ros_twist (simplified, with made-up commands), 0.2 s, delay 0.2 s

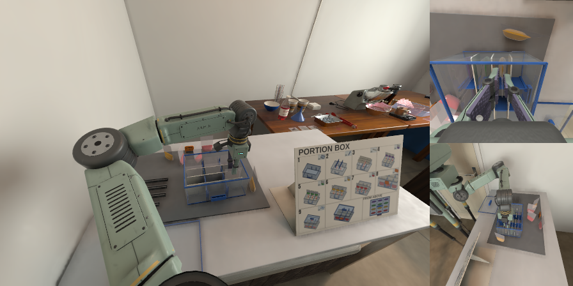R 594 -239 105, 0 2 -100, -99 16 0, 8. Base. Camera 238 -30 542, 75 -27 -60, -34 -94 0

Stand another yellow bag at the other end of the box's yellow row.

twist: {linear: {x: 0.019, y: 0.017, z: 0.162}, angular: {x: 0.00, y: 0.00, z: -0.06}}
gripper: {position: 0.009}
cmd_vel: {linear: {x: 0.000, y: 0.000}, angular: {z: 0.00}}
